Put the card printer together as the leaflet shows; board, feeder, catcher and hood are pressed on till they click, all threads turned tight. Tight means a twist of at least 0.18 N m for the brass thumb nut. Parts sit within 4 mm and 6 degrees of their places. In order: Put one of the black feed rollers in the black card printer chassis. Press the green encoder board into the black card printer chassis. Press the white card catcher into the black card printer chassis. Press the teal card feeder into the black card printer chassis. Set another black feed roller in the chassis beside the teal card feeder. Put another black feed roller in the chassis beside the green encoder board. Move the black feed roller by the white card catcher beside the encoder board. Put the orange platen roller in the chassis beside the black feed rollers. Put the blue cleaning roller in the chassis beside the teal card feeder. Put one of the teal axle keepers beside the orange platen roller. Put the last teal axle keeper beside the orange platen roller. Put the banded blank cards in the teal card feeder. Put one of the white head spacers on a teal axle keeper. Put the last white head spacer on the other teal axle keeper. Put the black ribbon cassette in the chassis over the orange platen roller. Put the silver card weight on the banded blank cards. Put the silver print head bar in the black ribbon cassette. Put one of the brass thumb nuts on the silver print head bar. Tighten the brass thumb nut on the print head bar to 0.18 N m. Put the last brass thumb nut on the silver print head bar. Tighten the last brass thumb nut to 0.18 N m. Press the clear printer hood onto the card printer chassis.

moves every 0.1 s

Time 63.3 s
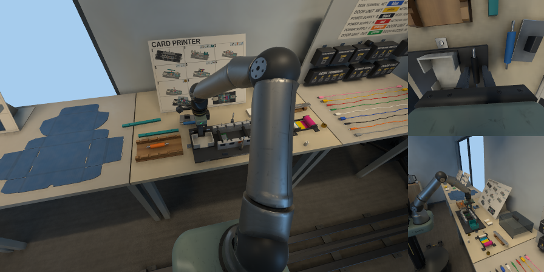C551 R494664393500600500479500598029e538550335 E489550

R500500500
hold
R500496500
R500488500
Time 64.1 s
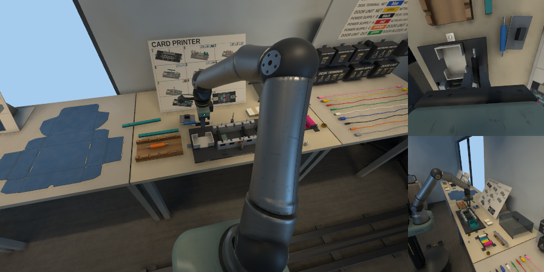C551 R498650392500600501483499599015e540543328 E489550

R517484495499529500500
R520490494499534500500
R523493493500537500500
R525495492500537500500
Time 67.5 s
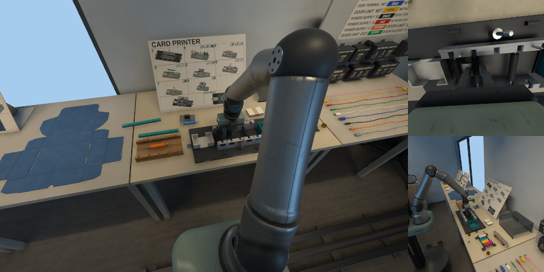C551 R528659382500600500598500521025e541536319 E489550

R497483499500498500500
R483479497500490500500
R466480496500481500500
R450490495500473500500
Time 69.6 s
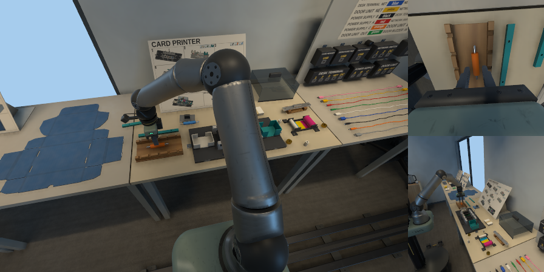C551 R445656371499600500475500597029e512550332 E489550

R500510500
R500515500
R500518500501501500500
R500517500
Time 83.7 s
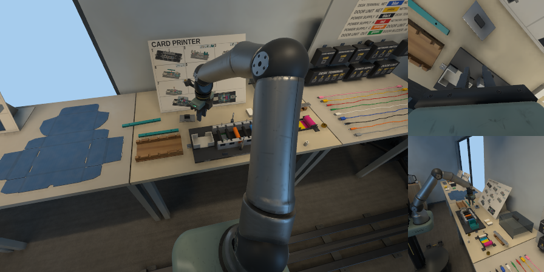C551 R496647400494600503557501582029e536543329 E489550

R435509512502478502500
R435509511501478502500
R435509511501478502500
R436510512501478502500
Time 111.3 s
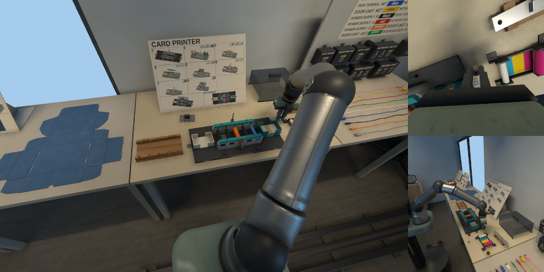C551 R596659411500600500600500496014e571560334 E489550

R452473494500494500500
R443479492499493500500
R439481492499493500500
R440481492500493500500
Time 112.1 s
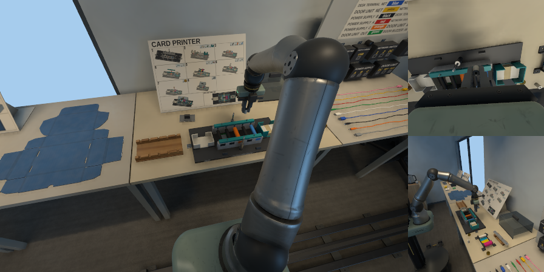C551 R546640404500600500599500517014e549540323 E489550

R463488495500495500500
R478493497
R491497499
R498499500
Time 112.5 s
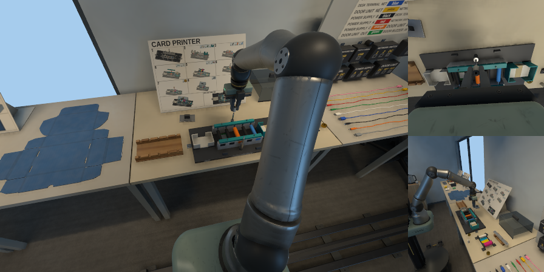C551 R535636403500600500598500521014e544538321 E489550

hold
hold
R500504500
R500508500
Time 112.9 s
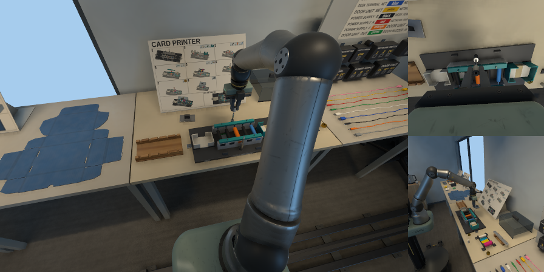C551 R535636403500600500598500521014e544538322 E489550

R500509500
R501508500
R500509500
R500511500
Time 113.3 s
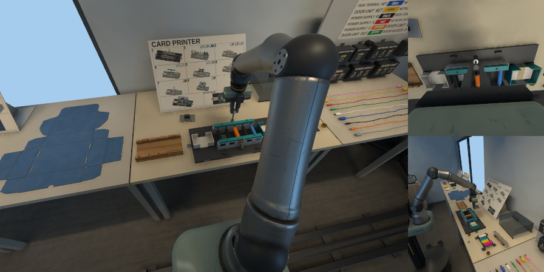C551 R535640403500600500598500521014e544540323 E489550

R500514500
R500516500
R500515500
R500514500
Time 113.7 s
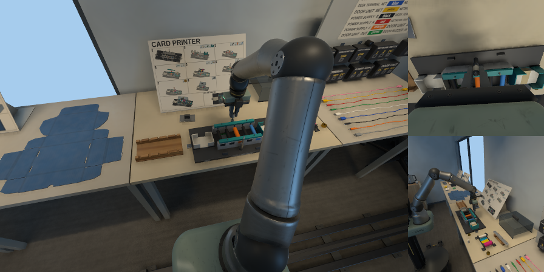C551 R535646403500600500598500521014e545542326 E489550

R500512500
R500508500
R500504500
hold
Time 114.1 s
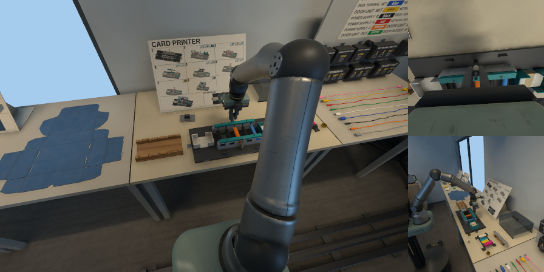C551 R535651403500600500598500521014e545543327 E489550

R500501500
hold
R500501500500500501510
hold
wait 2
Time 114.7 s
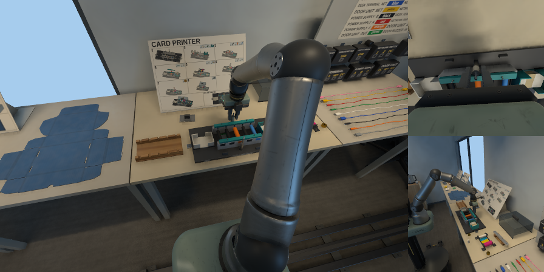C551 R535651403499600500598501521024e545543327 E489550

R500498500
R500492500
R501484500
R503470499
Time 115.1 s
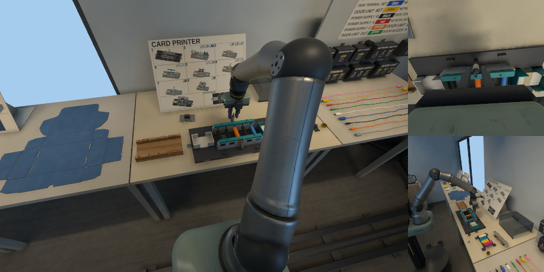C551 R535647403499600500598501521024e545542326 E489550

R508461497500501500500
R527474491500507500500
R547494486500513500506
R556506483500515500500
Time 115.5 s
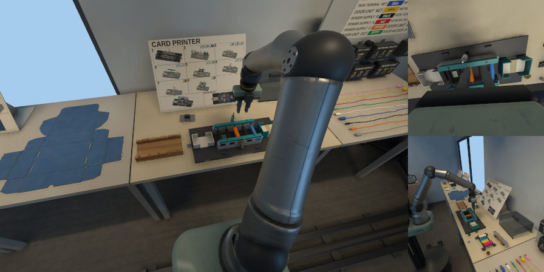C551 R547637399499600500599501511030e548537318 E489550

R556509482500515500500
R556511482499514500500e521501493
R556511482500514500500e522502494
R556511482500515500500
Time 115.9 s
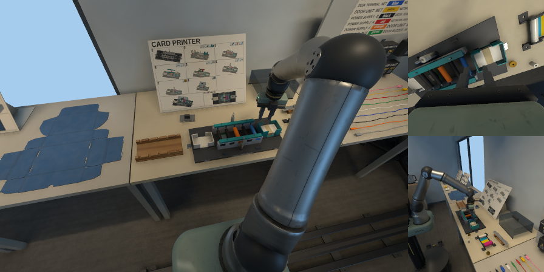C551 R572641392499600500599501488030e557536315 E489550

R556510482500515499500
R556510483500514499500
R556510482500514500500
R557511482500515500500
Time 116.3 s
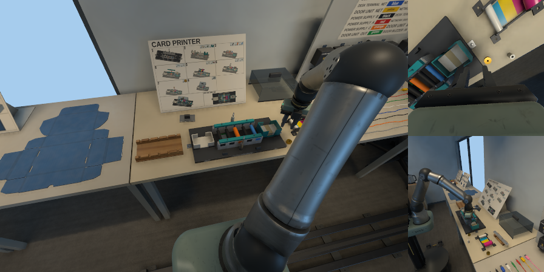C551 R594645385500600500595500469030e565539314 E489550

R555511483500514500500
R549514484500513500500
R542517486500511500500
R526517492500507499500
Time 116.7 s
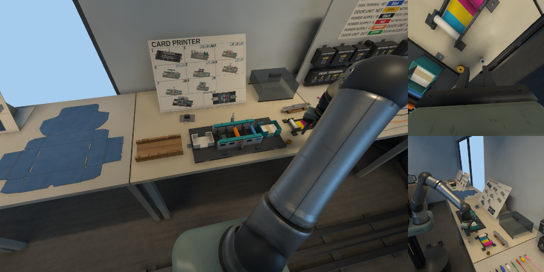C551 R617651378499600500586501450030e575545315 E489550

R510516497
R501509500
R500503500
hold
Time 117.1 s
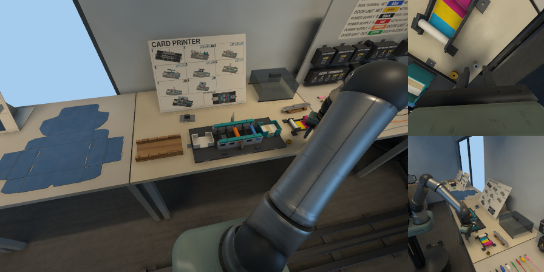C551 R622657376500600500584500446030e577547316 E489550

hold
R500504500
R499510500
R499515500
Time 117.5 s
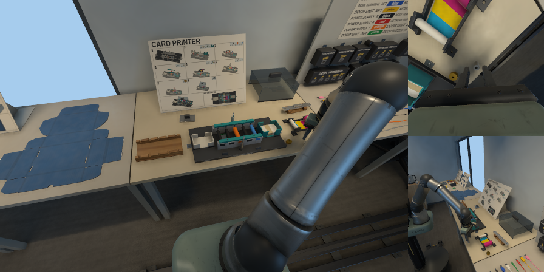C551 R621659376500600500584500446030e577548317 E489550

R500518499
R500517499
R500512500
R500506500
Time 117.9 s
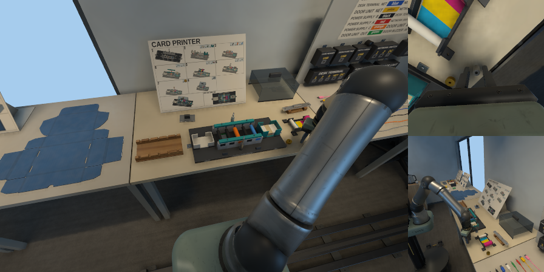C551 R621666376500600500584500446030e579551319 E489550

R500502500500500500470
hold
hold
hold
R500498500
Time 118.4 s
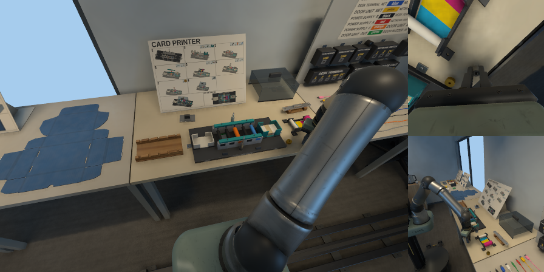C551 R621666376500600500584500446014e579551319 E489550

R500491500
R498483500500499500500
R484476498500495500500e490484488
R467472496499491501500
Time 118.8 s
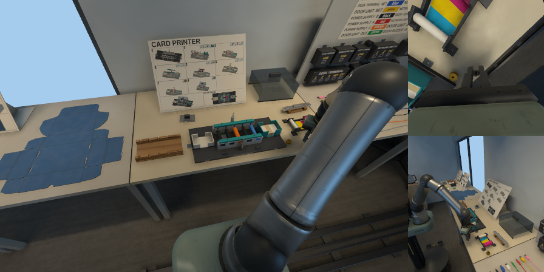C551 R620661376500600500585500448014e577547316 E489550

R453475495499487500500
R443481495500484500500
R438484493500483500500
R439484493500483501500
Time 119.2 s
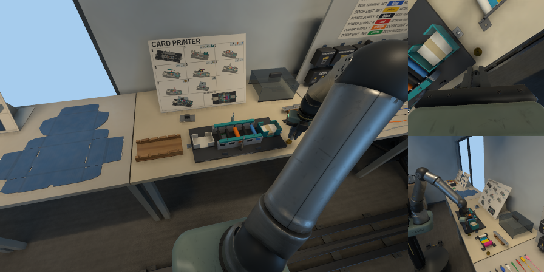C551 R598650373500600500594500467014e564535308 E489550

R439484494499482501500
R439484493499482500500
R438484494500482500500
R439484494500483501500
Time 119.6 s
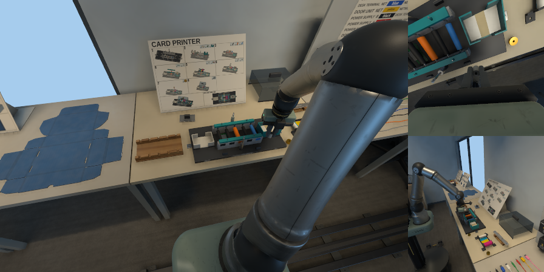C551 R567642370501600500600499497014e551527300 E489550

R443485494499484501500
R448486494500485501500
R462490496500489500500
R477494497500494500500
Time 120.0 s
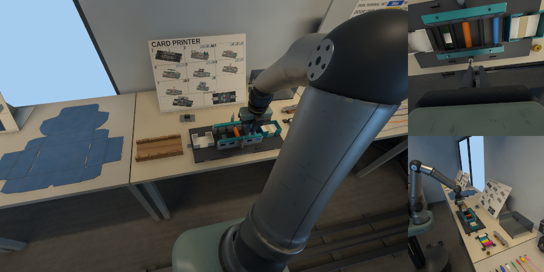C551 R547637367500600500598500518014e543524294 E489550

R489498499500497501500
hold
hold
hold
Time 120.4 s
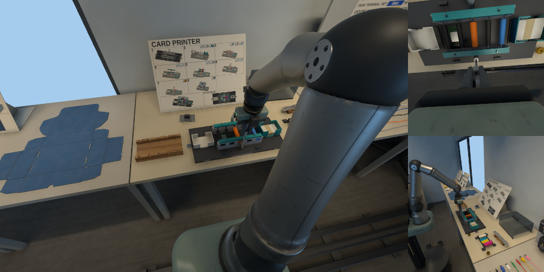C551 R542636366500600500598500522014e542524293 E489550

R501503500
R501507500
R500508500
R499508500
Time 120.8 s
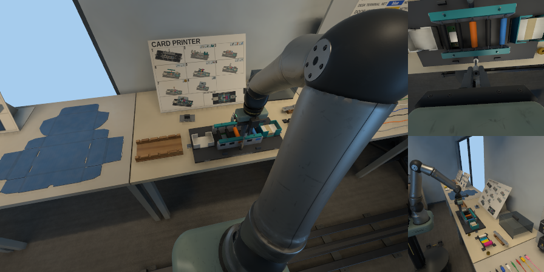C551 R543638366499600500598500521014e542524295 E489550

R500509500
R500511500
R500514500
R500516500e507505511
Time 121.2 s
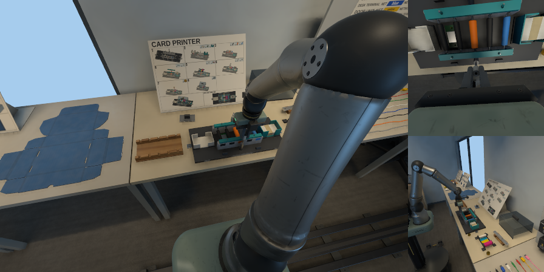C551 R543643366500600500598500522014e544525298 E489550

R500516500e507505510
R500514500
R500511500
R501507500
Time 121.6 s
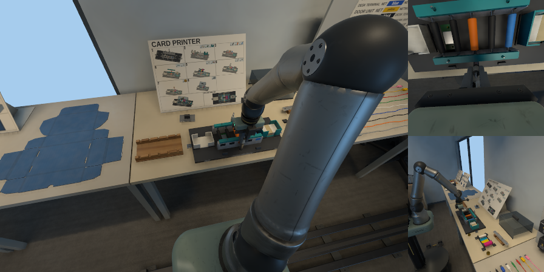C551 R543650367499600500598500521014e546527302 E489550

R500504500
hold
R500500500
hold
R500500500500500500510
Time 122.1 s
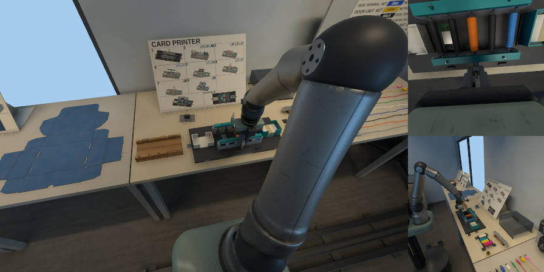C551 R543651366500600500598500522014e546527303 E489550

hold
hold
hold
R500499500
R500492500
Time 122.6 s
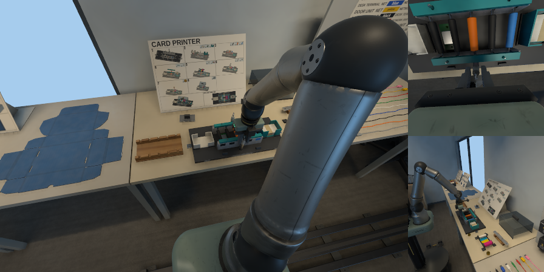C551 R543650366500600500598500522024e546527303 E489550

R501483501
R503470501
R508462504500502500500
R525475512499513500500
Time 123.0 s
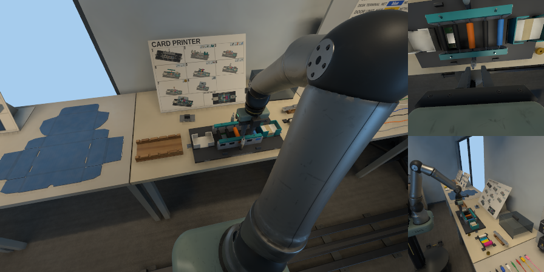C551 R546637368500600501598500518024e544524296 E489550

R543496521499524500540
R552509525500528500540
R553512525500529499540
R553513526500528499524
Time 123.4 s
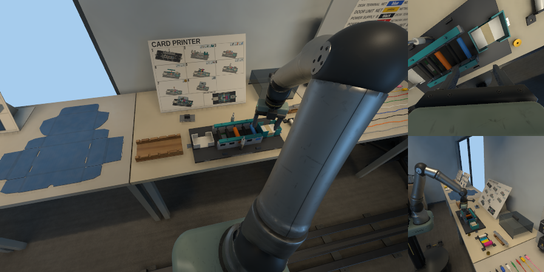C551 R568640379500600499597500475088e551529305 E489550

R553513526500528500500
R553512525500528500500e525523526
R553513525501527499500
R554513525501527499500
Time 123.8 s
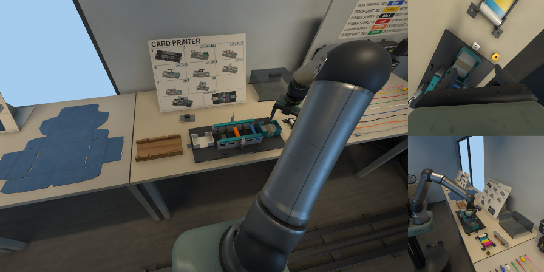C551 R589645389500600499581500441088e561540317 E489550

R552512525500528500500
R553513526500528500500
R552513526501527499500
R549512524501526499500
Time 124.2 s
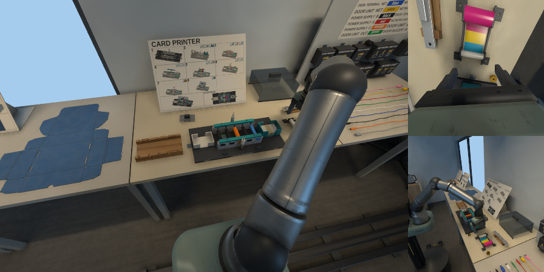C551 R612650401500600499549500413088e571555330 E489550

R544510521500523499500
R532508515500516500500
R519505509501510500500
R509502504
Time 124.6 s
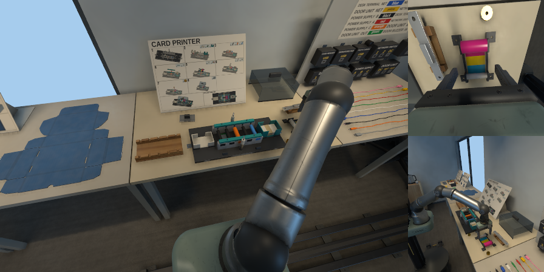C551 R627654408499600500523500403088e578570337 E489550

hold
hold
hold
R499504500
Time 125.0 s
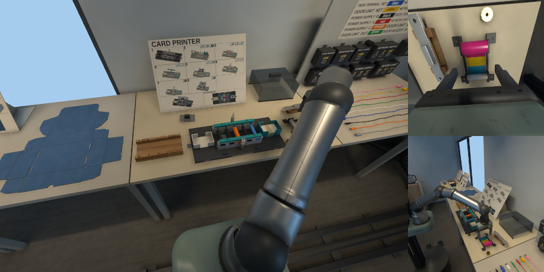C551 R627654409500600500524500403088e578571337 E489550

R499509500
R500514500
R500518500
R500520500
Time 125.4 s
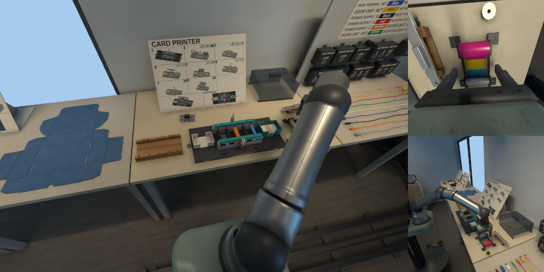C551 R627661408500600500524500403088e579573338 E489550

R500519500
R500515500
R500511499
R500506500
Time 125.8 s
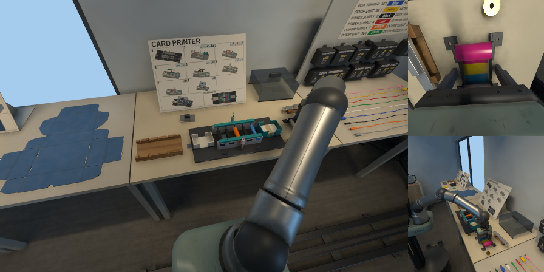C551 R627667408500600500524500403088e579575339 E489550

R500502500500500499460
R500500500500500499460
R500499500500500500460
R500499500500500500490
